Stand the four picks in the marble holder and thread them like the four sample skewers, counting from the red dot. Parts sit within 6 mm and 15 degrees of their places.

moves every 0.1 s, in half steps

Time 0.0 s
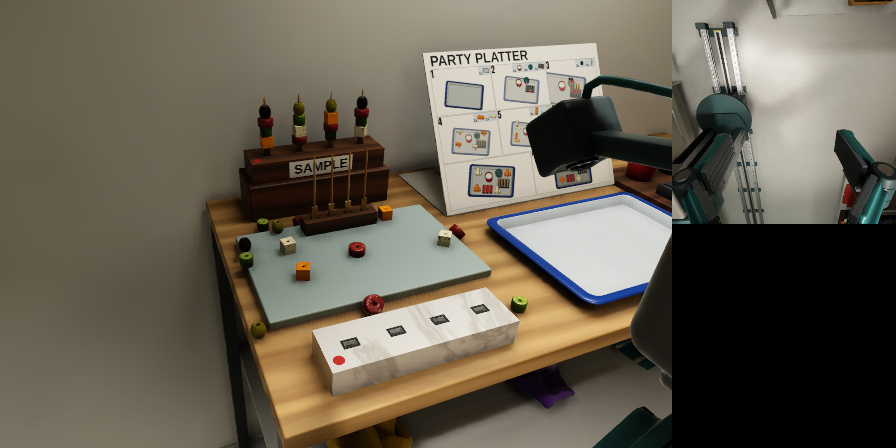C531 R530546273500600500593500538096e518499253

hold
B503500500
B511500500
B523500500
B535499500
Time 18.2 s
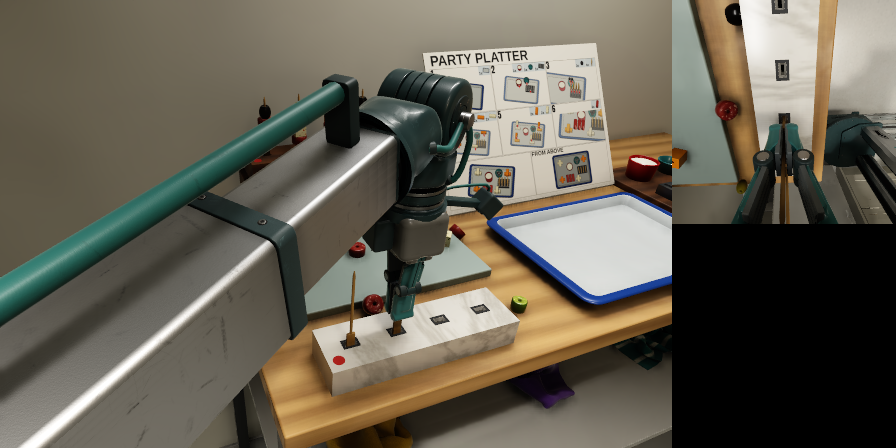C531 R520592357500600500536500407003e506538336

R500520500
R500508500500500500500
hold
hold
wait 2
R500472500
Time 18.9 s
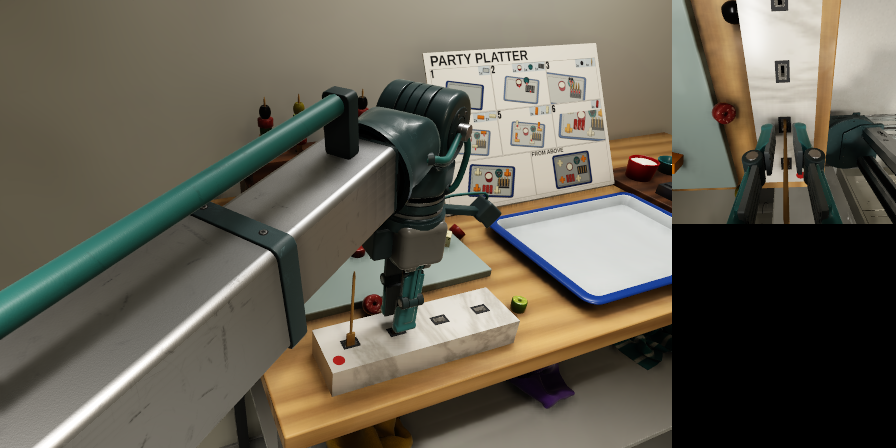C531 R520594357500600500536500407018e506540336

R500442500
R500404500
R500382500
R499370509
R495374525
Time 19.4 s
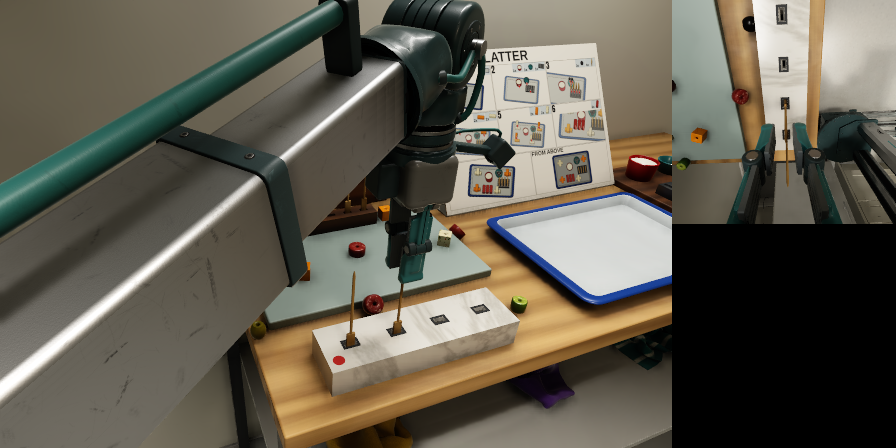C531 R520573357500600500536500407018e506525337

R488406560
R480444595
R475478622
R474496636
R472504638
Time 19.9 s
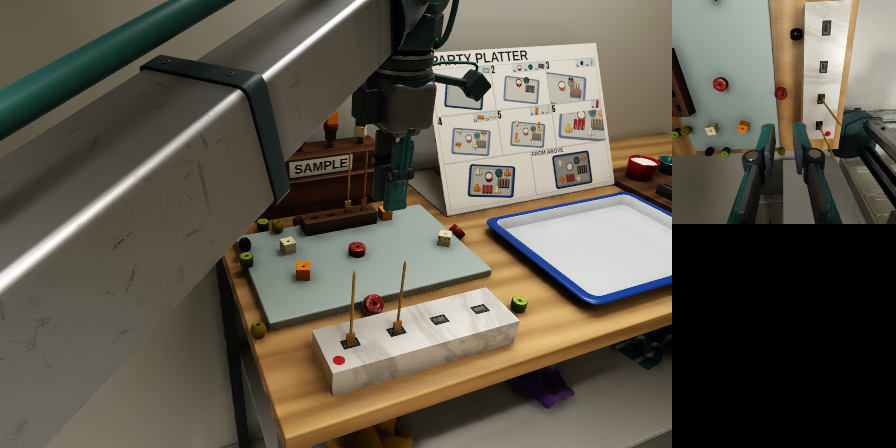C531 R516564377500600500536500407018e504514354

R472506638
R472508638
R473508640
R473508640
R472506638500498500500
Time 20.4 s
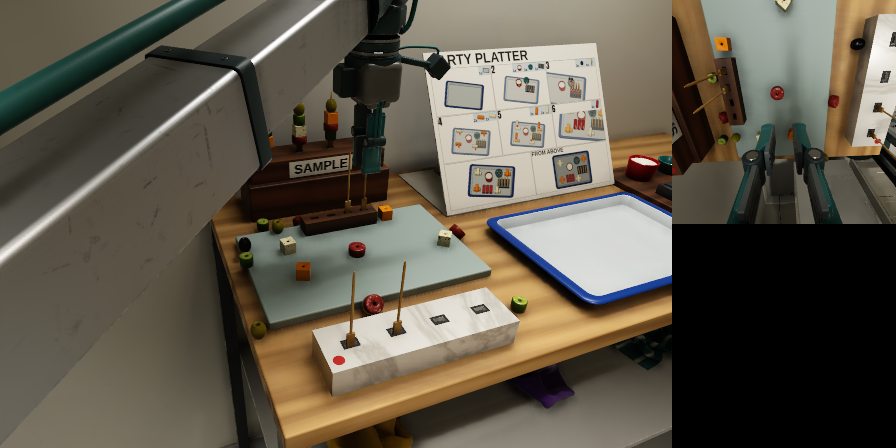C531 R511565402500600500536500407018e501514381

R473506634
R475506627
R480506601
R486504571
R491502540
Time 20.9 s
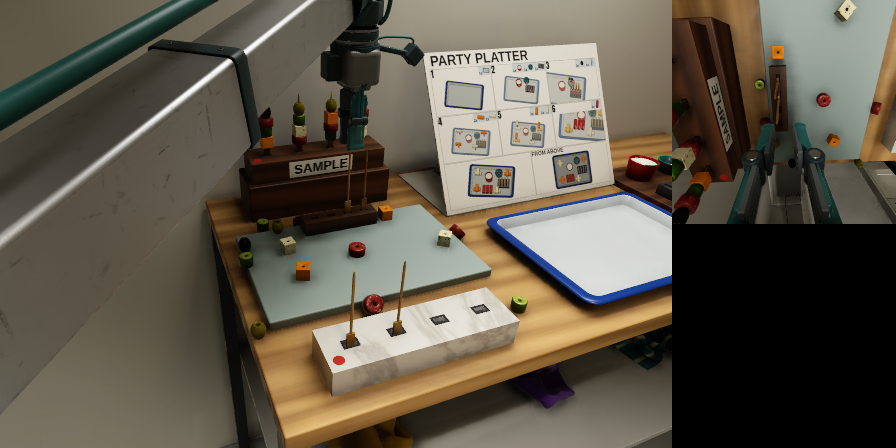C531 R507567426500600499537499407018e498515403

hold
hold
hold
hold
R502532499
R502566499500500500496
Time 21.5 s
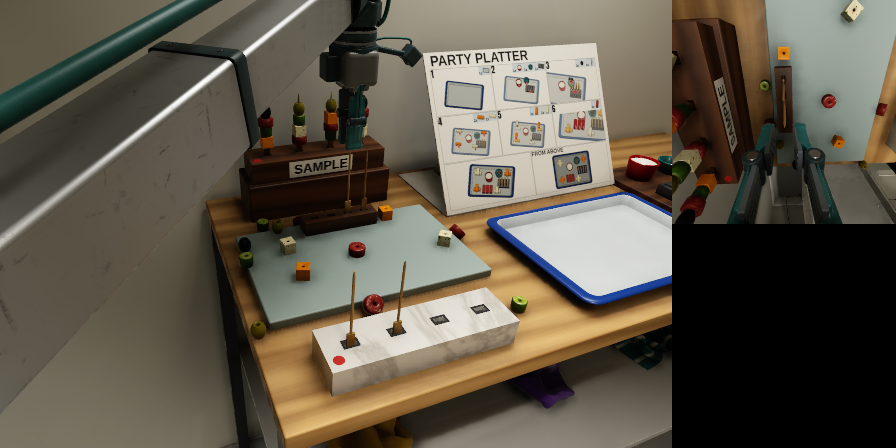C531 R506569428500600500537500407018e497515405

R503604501
R501622502500500500495
R500614500
R500594500502500499487
R500560500
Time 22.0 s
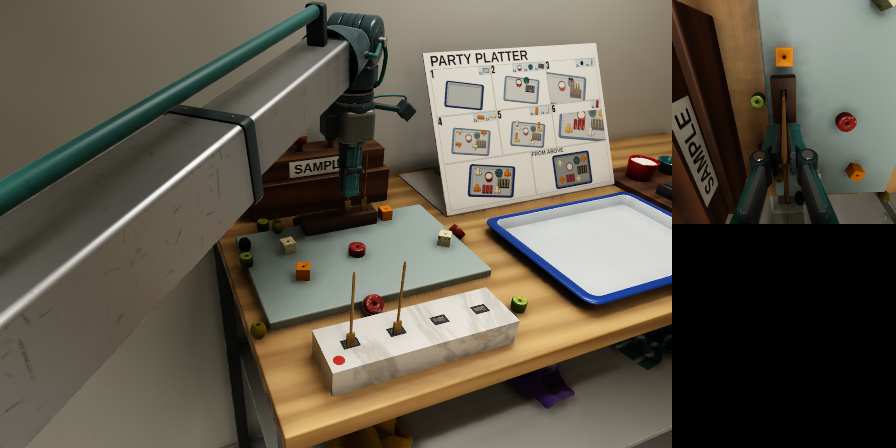C531 R507590428500600500536500407003e497534405

R500534500
hold
hold
hold
hold
hold
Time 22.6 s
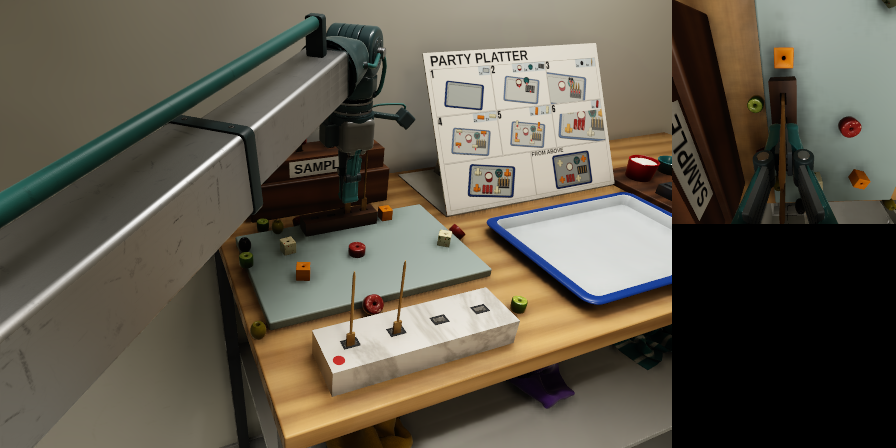C531 R507592428500600500536500407002e497537405

R500474500
R500438500
R501394497
R504368488
R516372462
